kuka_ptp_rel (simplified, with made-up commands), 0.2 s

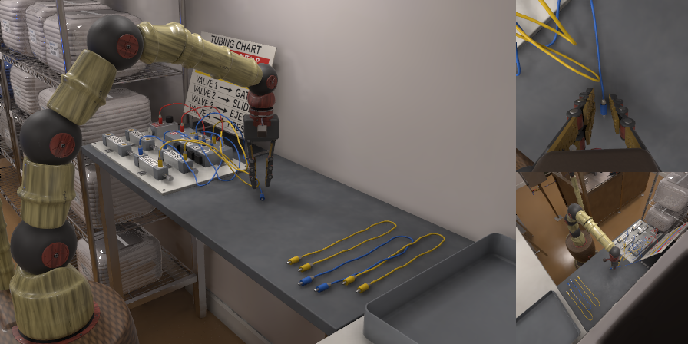R joints -5 12 20 82 0 66 -53, 626 55 48, 0 0 -100, 84 -53 0, 24. Torso joints 41. Camera -170 -1027 635, 54 75 -39, 81 -59 0

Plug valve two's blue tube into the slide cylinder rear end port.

PTP_REL {A1 0.51, A2 -0.15, A3 0.83, A4 0.94, A5 0.01, A6 -1.61, A7 -0.52}
